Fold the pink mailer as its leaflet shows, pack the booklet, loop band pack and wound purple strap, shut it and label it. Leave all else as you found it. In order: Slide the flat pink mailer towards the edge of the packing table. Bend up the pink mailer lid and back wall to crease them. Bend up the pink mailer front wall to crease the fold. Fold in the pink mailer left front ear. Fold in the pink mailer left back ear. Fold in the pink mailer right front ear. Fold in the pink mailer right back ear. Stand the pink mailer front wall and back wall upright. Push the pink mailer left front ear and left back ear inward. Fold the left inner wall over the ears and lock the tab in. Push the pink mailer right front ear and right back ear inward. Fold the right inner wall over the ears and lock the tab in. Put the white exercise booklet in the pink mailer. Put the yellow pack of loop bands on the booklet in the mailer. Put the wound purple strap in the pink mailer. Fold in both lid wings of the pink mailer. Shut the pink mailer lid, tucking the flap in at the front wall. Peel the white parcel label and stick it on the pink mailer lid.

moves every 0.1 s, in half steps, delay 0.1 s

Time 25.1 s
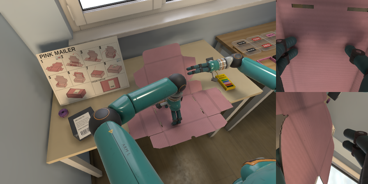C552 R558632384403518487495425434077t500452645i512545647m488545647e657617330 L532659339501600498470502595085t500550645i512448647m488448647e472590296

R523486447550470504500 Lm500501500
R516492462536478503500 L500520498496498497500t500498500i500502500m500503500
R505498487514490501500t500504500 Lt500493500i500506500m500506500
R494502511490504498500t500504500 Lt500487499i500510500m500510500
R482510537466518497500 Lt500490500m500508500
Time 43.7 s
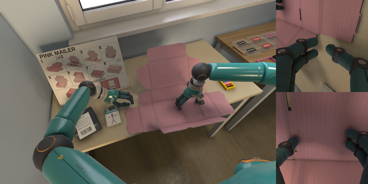C552 R556659354499600501404500470084t500449645i512550646m488550646e630595338 L478654357571569512432572487013t500515645i512485647m488486646e443592279

Rt500499501i500510500 L494510562501498494500
Ri500510501 L503510556501498496500
L518510551500500498500
Rt500498501 L531510537500500500500
L540506516
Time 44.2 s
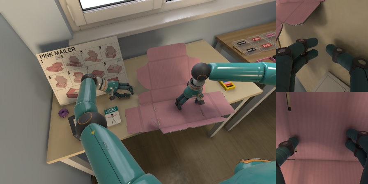C552 R556659354500600501404500470084t500449646i512550647m488550646e630595338 L479655373575564514437577488013t500515645i512485647m488486646e462597299

L538502493500498502500
Ri500511500 L531498469499498504500
L526496450499500506500e428486431
L529494436498500510500e430472429
Ri500512499 L537492428497500514500e440462433
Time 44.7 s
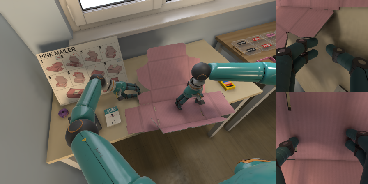C552 R556659353499600500404500470084t500449646i512550647m488550646e630595338 L489655369573567514435575487013t500515645i512485647m488486647e451597289

Rt500498500 L554492435496502520500
L569490450495502524500
Rt500498500 L577494472495500526500
L571496490495500524500
Ri500507499 L557498499495500517500
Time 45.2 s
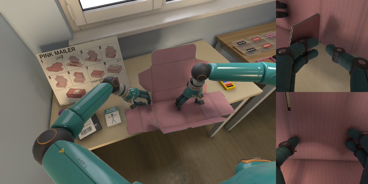C552 R556659353500600501404500471086t500448646i512553647m488550646e630594338 L503653354559580512421560485012t500515645i512486647m488486647e442586280

L540502504496502511500
Ri500505500 L514504501m500497501
Ri500503501m500500501 L491504494
Ri500500501 L465502491m500497501e485488483
R504524499i500499501m500501501 L442500493
